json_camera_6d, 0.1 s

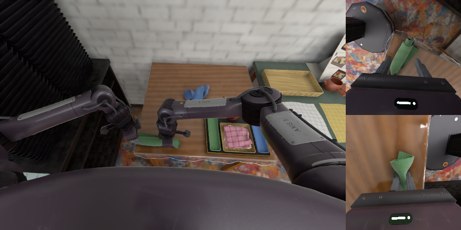R -23 145 737, 0 50 87, -5 87 -50, 14. L -174 99 672, 14 50 85, -29 -80 52, 66. Base. Head 3 60. Camera 1433, 0 -50 -87
{"right": {"position": [-0.023, 0.145, 0.737], "rotation": [0.999, 0.044, -0.020, -0.048, 0.865, -0.499], "gripper": 0.014}, "left": {"position": [-0.174, 0.099, 0.672], "rotation": [-0.946, 0.321, -0.038, -0.294, -0.803, 0.518], "gripper": 0.066}, "base": [0.000, 0.000, 0.000], "head": [0.051, 1.046]}

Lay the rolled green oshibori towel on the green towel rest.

{"right": {"position": [-0.023, 0.145, 0.738], "rotation": [0.999, 0.044, -0.020, -0.048, 0.865, -0.499], "gripper": 0.013}, "left": {"position": [-0.167, 0.103, 0.681], "rotation": [-0.985, 0.172, -0.006, -0.151, -0.846, 0.511], "gripper": 0.066}, "base": [0.000, 0.000, 0.000], "head": [0.051, 1.046]}
